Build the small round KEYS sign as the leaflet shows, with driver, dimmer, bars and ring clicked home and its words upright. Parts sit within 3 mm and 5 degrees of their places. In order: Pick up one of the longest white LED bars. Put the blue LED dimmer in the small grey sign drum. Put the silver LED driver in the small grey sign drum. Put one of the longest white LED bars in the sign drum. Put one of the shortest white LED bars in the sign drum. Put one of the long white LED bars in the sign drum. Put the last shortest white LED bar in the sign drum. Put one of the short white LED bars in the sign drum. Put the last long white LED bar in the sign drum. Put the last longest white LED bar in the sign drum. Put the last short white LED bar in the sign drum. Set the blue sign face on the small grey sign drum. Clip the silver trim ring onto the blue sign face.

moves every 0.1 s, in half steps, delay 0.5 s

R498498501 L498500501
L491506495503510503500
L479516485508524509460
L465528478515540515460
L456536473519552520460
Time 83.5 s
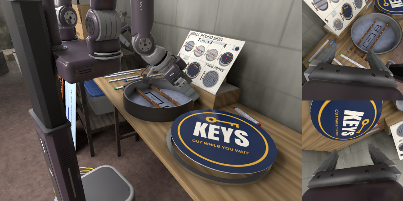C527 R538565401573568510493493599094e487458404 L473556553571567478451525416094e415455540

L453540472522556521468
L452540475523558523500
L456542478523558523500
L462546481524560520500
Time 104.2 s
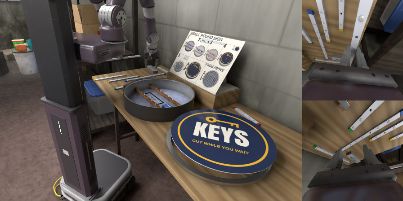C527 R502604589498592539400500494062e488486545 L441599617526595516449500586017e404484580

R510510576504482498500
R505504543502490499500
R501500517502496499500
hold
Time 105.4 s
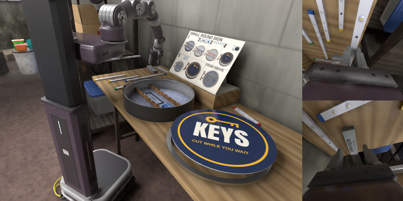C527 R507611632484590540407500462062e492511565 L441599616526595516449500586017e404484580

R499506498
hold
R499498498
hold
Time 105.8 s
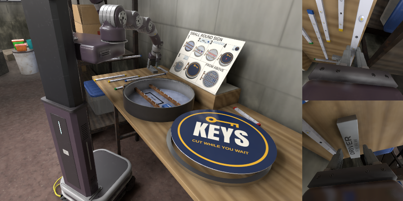C527 R504622642484591538407500462062e488534566 L441599617526595516449500586017e404484580

R498498496500500500460
R498498494500500500460
R498496496502500499460
hold
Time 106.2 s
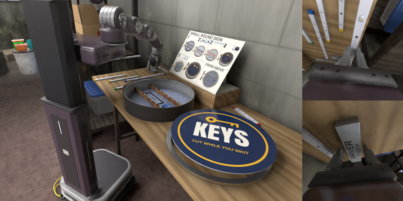C527 R504626643484591539407500462062e487542565 L441599617526595516449500586017e404484580

R498492496
R498466496
R496438491500502500500
R489424463497506499500
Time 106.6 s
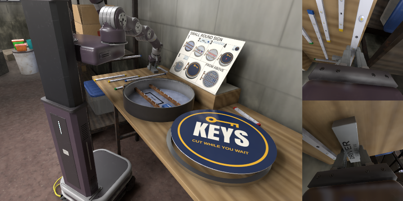C527 R504626643484591539407500462039e487543564 L441599617526595516449500586017e404484580

R479428431493512499500
R474438409491516499500
R473450401491518499500
R472458397491518499500
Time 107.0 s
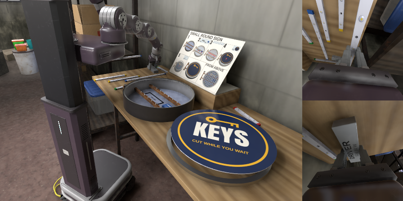C527 R504624643485590540407501462039e487536566 L442599617526595516449500586017e404484580

R468462399491516499500
R456468401493512499500
R442474405
R429484410496498500500
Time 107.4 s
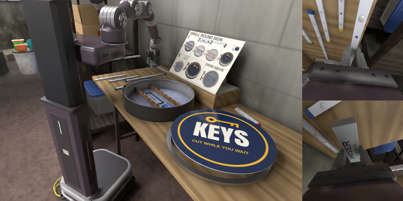C527 R501610632489592538405501470039e488506566 L441599617526595516449500586017e404484580

R424492419498492501500
R431498436502482504500e468490459
R443500453506472504500
R452502464509464505500
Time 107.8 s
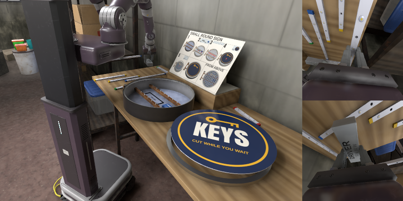C527 R495602611494594535402501482039e483488559 L442599617526595516449500586017e404484580

R458502468509464505500
R467502473508470503500
R474502479505478502500
R484500487503486503500
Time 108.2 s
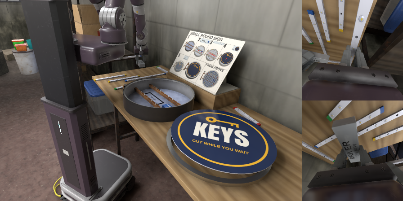C527 R480600595493594534403501476039e475483548 L441599617526595516449500586017e404484580

hold
hold
R499498498
hold
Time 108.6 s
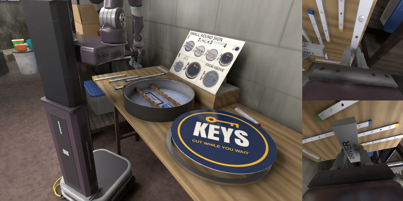C527 R472601588482591536411501454039e473485542 L442599617526595516449500586017e404484580

B498496500
B494490500
B489482500
B485474500
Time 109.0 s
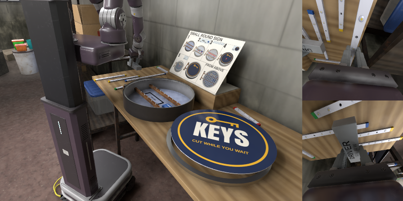C527 R470602587478591536414500448039e473485541 L441599617526595516449500586017e404484580

B481467500
B477461500
B474455500
B471450501
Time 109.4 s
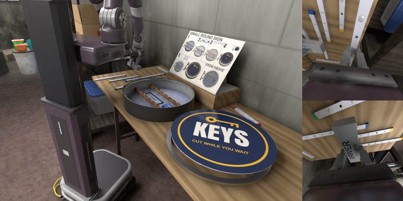C527 R471602586479591536414500449039e474485539 L442599616526595516449500586017e405484578

B469446501
B466443500
B465440500
B464438500
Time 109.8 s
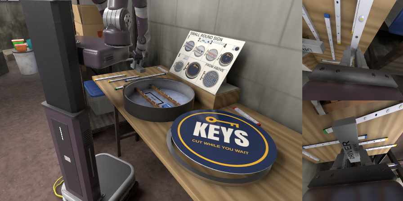C527 R479602572478591536414500449039e481485526 L450599602526595516449500586017e413484565

B463438500
B463438500
B465440500
B466442500
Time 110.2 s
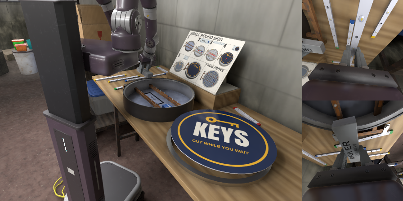C527 R492602550478591536414500448039e495485504 L463599580526595516449500586017e426484543

B468445500
B470448501
B473453501
B476459500
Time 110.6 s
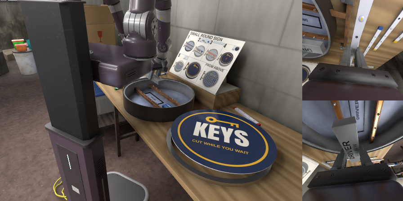C527 R507602523478591536414500448039e510485478 L479599553526595516449500586017e441484516

B479465500
B483472500
B488479500
B493487500
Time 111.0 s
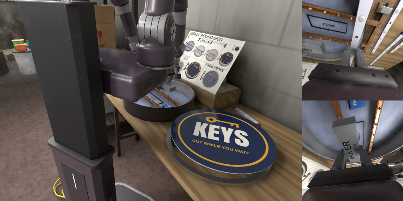C527 R523602498478591536414500448039e527485450 L494599527526595516448500586017e458484488

B497494500
hold
hold
hold
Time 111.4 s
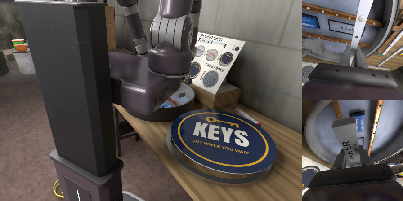C527 R531601483478590537414500448039e534485437 L503599513526595516448499586017e465484476

hold
hold
hold
hold
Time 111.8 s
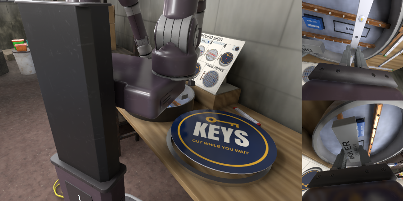C527 R533602481478591536414500448039e535485435 L504599511526595516448500586017e466484474

hold
R479498522 L469498515
R459498546 L438498533
R442498564 L413498546
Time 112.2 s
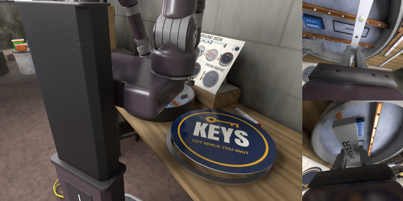C527 R532602481478591536414500448039e535485435 L504599511526595516448500586017e466484474

R434500574 L401498553
R430500582 L397500554
R433502578 L401500553
R437516572 L414500543
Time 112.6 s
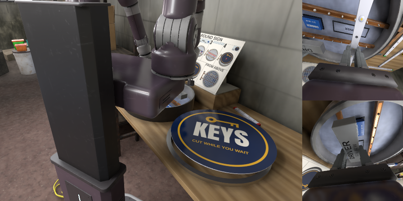C527 R531602483478591536414500448039e534486436 L502599512526595516449500586017e465484474

R446532562500502500500 L433500533
R468546537 L464498517
R488548514 L487498505
R500530500
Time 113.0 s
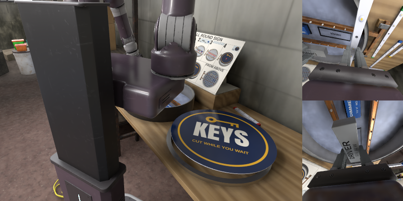C527 R518602498479591536414500448039e526488446 L483599523527595515449501586017e452487478

hold
R503498497
hold
hold
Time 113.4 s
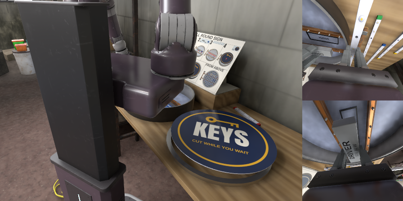C527 R507609512479591535414500449039e519496456 L469599531527595515449501586017e445488481

hold
hold
hold
hold
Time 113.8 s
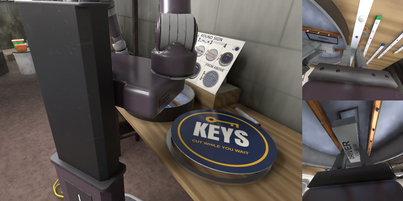C527 R507613512479591536414500449039e518501457 L469599531526595516448500586017e445488481

L500496496
R502498495 L502496495
L502496495
hold
hold
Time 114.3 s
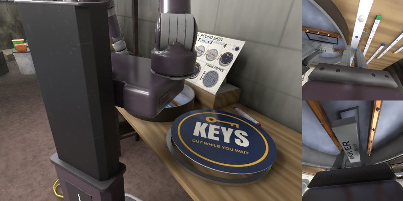C527 R507614512479591536414500449039e518501457 L469599531526595516448500586017e445488481

R501496497
R499498498
R493502499
R488510498503500501500
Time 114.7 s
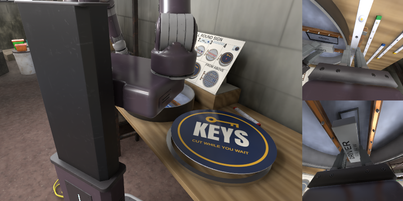C527 R507614512479591536414500449039e519501456 L469599530526595516448500586017e445488481

R488520498
R492528497
R498530496
R501528497e499528509
R501524497
R500520496
